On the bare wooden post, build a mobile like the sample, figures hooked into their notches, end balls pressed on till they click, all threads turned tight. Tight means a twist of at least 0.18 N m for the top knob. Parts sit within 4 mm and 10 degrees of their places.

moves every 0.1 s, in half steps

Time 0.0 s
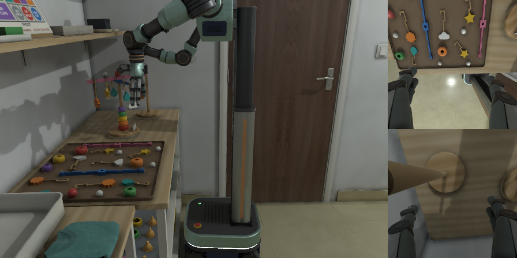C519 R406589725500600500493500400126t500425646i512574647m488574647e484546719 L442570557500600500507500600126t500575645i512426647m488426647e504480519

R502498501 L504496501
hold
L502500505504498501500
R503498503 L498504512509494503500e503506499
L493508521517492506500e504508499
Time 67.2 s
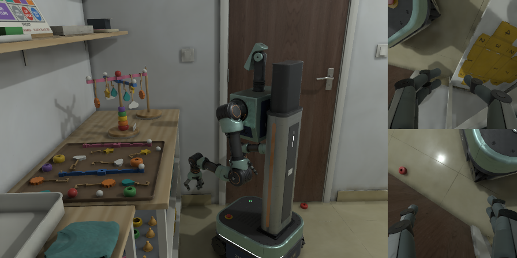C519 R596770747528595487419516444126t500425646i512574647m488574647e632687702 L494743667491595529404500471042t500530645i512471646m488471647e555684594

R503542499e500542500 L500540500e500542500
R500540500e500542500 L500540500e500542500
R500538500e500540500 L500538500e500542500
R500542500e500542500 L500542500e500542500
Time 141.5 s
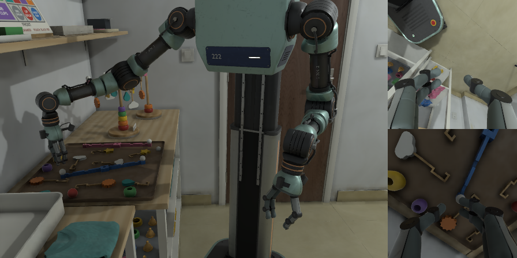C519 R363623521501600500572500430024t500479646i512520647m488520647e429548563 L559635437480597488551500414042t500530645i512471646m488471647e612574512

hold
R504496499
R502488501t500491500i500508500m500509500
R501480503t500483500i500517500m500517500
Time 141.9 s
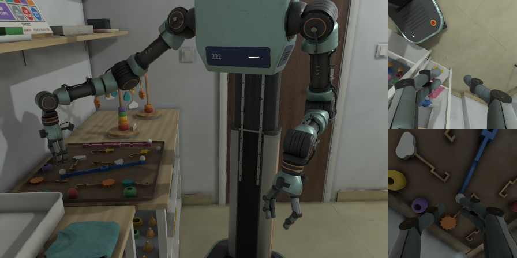C519 R363621521501600500572500430032t500474646i512524647m488524647e428548563 L559635437480597488551500414042t500530645i512471646m488471647e612574512

R497470508501508504500t500483500i500517500m500517500
R495466515501518509500
R488476530502534518500
R478490543503548529500
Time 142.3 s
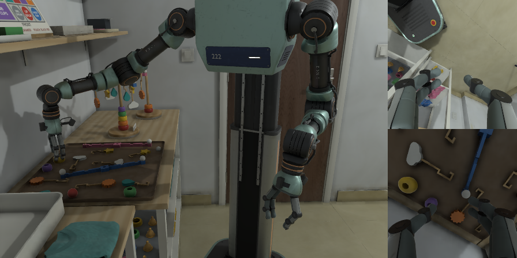C519 R360617525491600502557507418060t500461646i512538647m488538647e428544570 L559635437480597488551500414042t500530645i512471646m488471647e612574512

R470502555500560536500
R466510562496564541500i500501500
R467514571492562542500
R469514576488560540500
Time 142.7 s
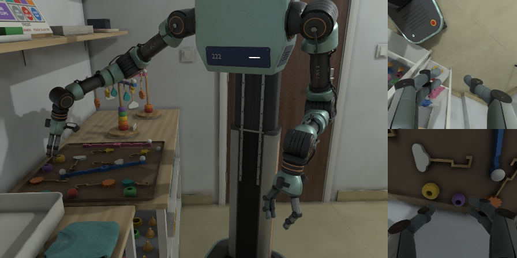C519 R353619537468594508518514403061t500460646i512539647m488538647e429540582 L559635437480597488551500414042t500530645i512471646m488471647e612574512

R474516580484556535500
R481518578481550529500
R491514561485538520500
R499508540490524511500
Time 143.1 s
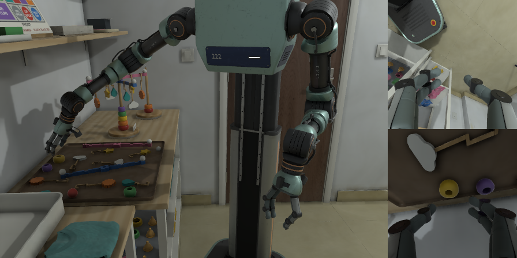C519 R348623554452587512479501402061t500460646i512539647m488538647e431534590 L559635437480597488551500414042t500530645i512471646m488471647e612574512

R502502518494512504500
R502500507
hold
hold
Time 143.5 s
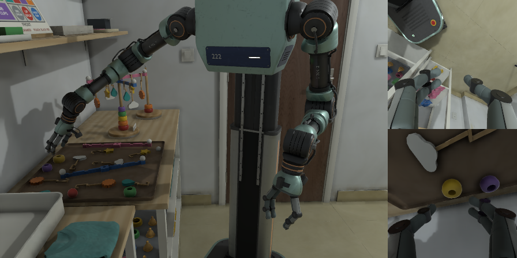C519 R348623555452587512475500403061t500460646i512539647m488538647e431534591 L559635437480597488551500414042t500530645i512471646m488471647e612574512

R502502501t500503500i500497500m500497500
R501508503t500504499m500497499
R501518503t500503500
R501526503t500504500i500497500m500497500
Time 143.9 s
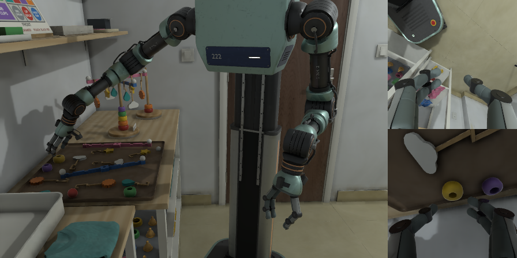C519 R348626556452587512475500403055t500464646i512536647m488535646e432537590 L559635437480597488551500414042t500530645i512471646m488471647e612574512

R503532503t500499500i500499500m500500501
R504532501t500499500
R502526501m500501500
R502522501
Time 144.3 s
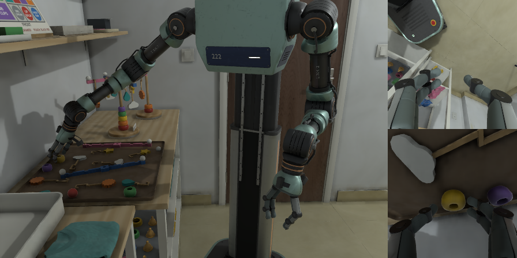C519 R347633556452587512475500403054t500463646i512535647m488536647e435544586 L559635437480597488551500414042t500530645i512471646m488471647e612574512

R504514501
R503508499
R502502501
hold
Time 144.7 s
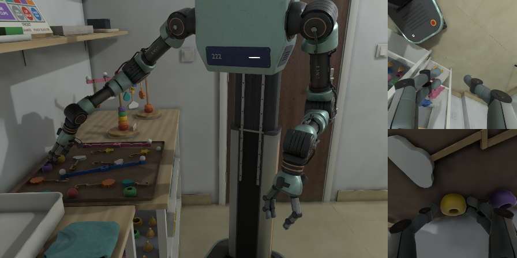C519 R348635556452587512475500403055t500463646i512535647m488536647e436546584 L559635437480597488551500414042t500530645i512471646m488471647e612574512

R504498501502500501500
hold
hold
Rt500504500i500496500m500496500
Rt500511500i500489500m500488500
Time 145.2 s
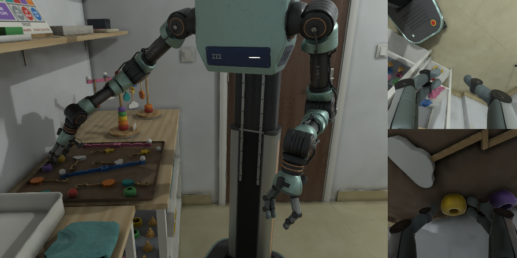C519 R348635556451587513475500403054t500464646i512535647m488535647e436546584 L559635437480597488551500414042t500530645i512471646m488471647e612574512

Rt500504500i500497500m500497500
Rt500507499i500493499m500494499
Rt500510497i500492498m500493498
hold
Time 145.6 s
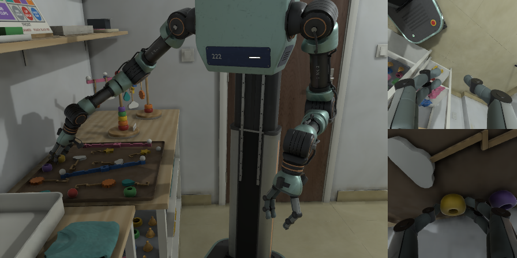C519 R348635556452587513475500403041t500471645i512530646m488529646e436546584 L559635437480597488551500414042t500530645i512471646m488471647e612574512

Rt500510498i500491499m500492499 L503498499
R502492501t500509498 L501490492498500499500
R502484501 L499478485494500500500
R499468502499502502500i500491498 L497460473489502500500
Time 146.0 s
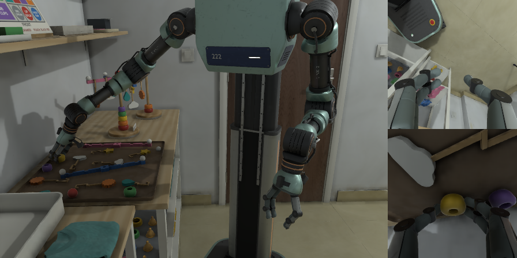C519 R348634556452587513475500403040t500471645i512529647m488528647e435545585 L559633436481597486551498414042t500530645i512471646m488471647e612574511

R500452500 L497448465487502500500
R504434489500498500500 L498454470487500500500
R513426475503492499500 L501468479492500499500
R526428445506484502500 L501482490496500501500
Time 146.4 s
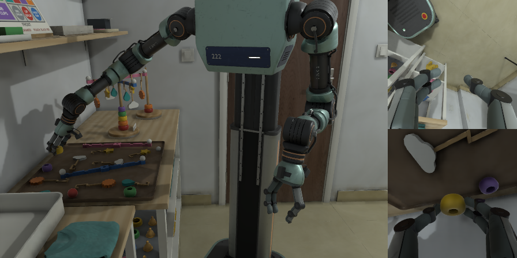C519 R348622553451586512477501403040t500471645i512529647m488528647e431533591 L558624429481596479551491414042t500530645i512471646m488471647e611575509

R539436420509480503500
R546438404510476508500
R550436401507474511500
R551436401502474513500 L502500501
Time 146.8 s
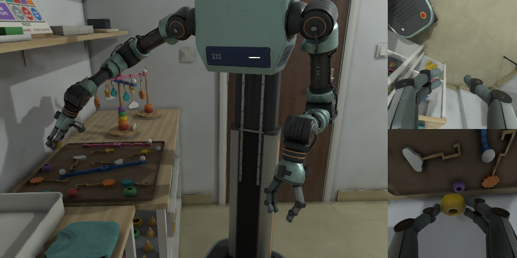C519 R357609534445583509494506400040t500471645i512529647m488528647e428529591 L558624429481596478551491414042t500530645i512471646m488471647e611575509

R553434402497476514500
R555436405493480514500
R556432405490480516500
R558430408483480517500
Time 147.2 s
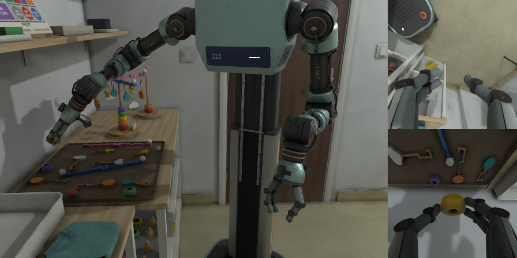C519 R368595513436576495510502401040t500471645i512529647m488528647e430533590 L558624429481596478551491414042t500530645i512471646m488471647e611575509

R558430412480482516500
R561428411476484515500
R560426413472486513500
R561426417468486512500
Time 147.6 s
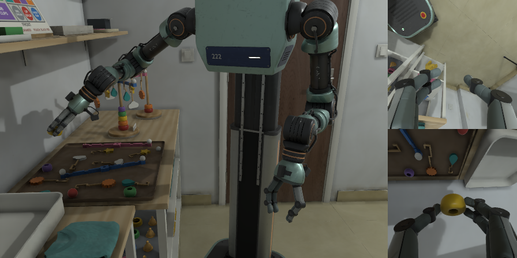C519 R380580494429566475522487403040t500471645i512529647m488528647e433541587 L558624429481596478551491414042t500530645i512471646m488471647e611575509

R563424418465486509500
R562422420461486508500
R563422423460488505500
R564422425457488502500
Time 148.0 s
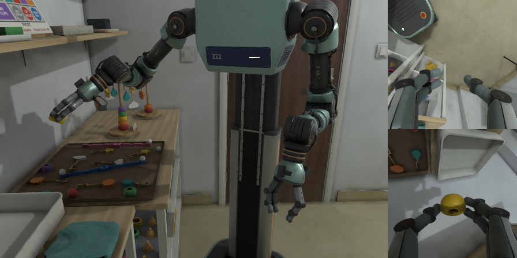C519 R393563476430553452532463413040t500471645i512529647m488528647e440553580 L558624429481596478551491414042t500530645i512471646m488471647e611575509

R564420425454486499500
R566420428453486496500
R567420430450486493500
R567420435448484490500
